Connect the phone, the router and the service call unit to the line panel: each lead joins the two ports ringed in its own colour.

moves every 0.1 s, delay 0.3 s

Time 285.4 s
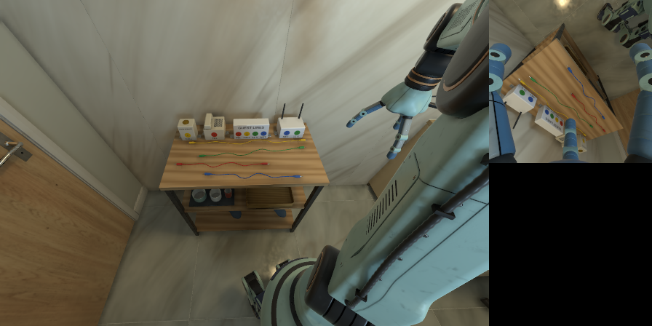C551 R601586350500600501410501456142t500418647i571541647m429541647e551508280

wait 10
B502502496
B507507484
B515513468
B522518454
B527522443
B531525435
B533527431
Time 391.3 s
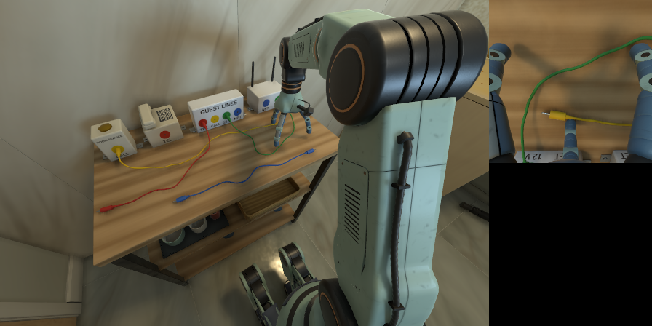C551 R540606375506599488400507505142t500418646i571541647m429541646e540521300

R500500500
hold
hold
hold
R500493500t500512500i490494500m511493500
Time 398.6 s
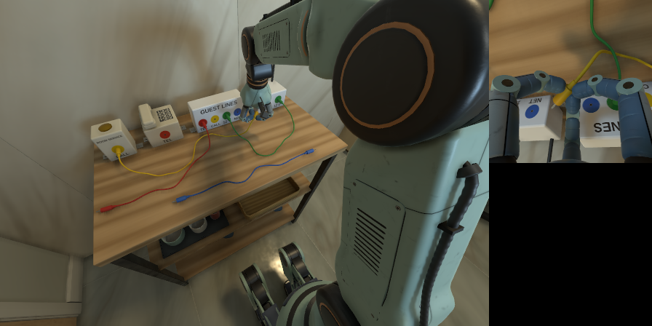C551 R507595381497597524403492521008t500485633i507507630m493508631e536514285

R484502493505483496500
R484503493505483495500
R483504493505483495500
R482505494505484495500
R482505495505484494500t500508495i496494496m504493495
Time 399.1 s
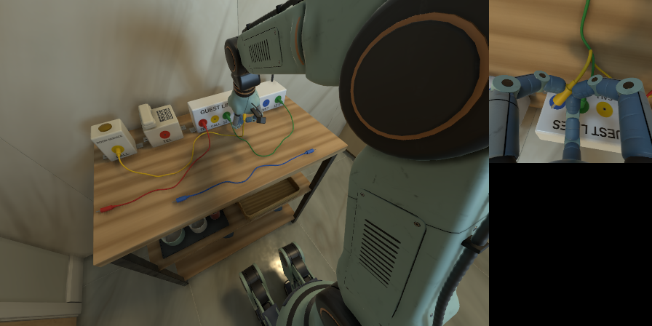C551 R498596377496595532401500488008t500485633i507507630m493508631e536512281

R482506495505483494500
R482509496505484494500
R482511497505485494500t500509495i494494495m506493494
R483514499504486495500t500509494i494494494m506492493
R486516501503489496500
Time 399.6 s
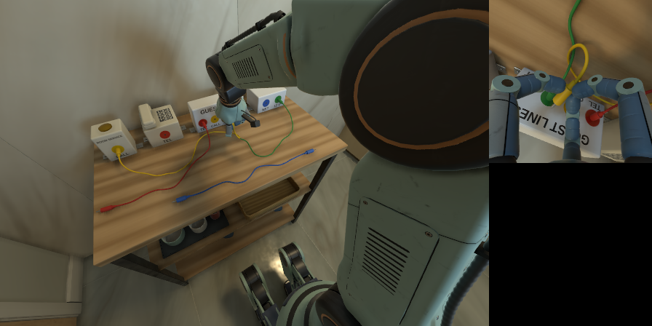C551 R487600374496591540411515456008t500485633i507507630m493508630e534512280

R490516503502493497500
R493513504502496499500t500507496i496495497m504494496
R497509503501499500500
R499504501500500500500
Rm504494495
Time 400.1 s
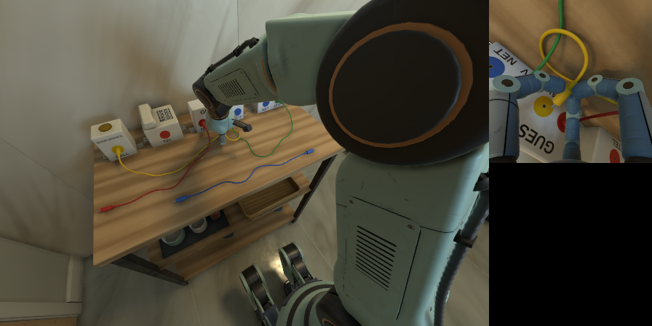C551 R480608375495589545422524443008t500485632i507507629m493508630e530514284

hold
hold
R498500509501503502500
R495500517501505503500
R493501518
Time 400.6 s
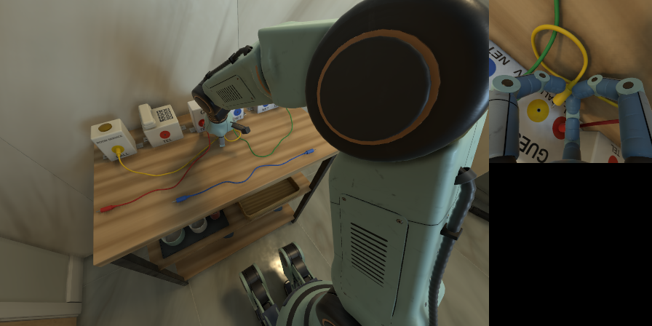C551 R480609376495589545421524443008t500485632i507507630m493508630e530515285

R493501514t500509496m505494496
R495500510
R497500507
R498499504
R498498503t500509494i494493495m506492494
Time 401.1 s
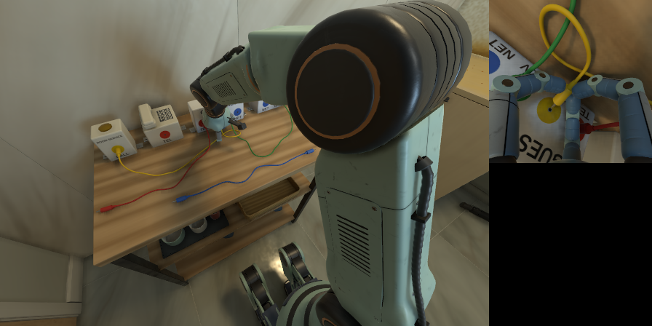C551 R477609383495589546419523446008t500486633i507507630m493508631e527518290

R498497502502500502500t500510494i492492494m506491493
R498495501505500503500t500511493i491492493m507490492
R499494500507499504500
R498492500509498505500i491492492
R498491501510498505500
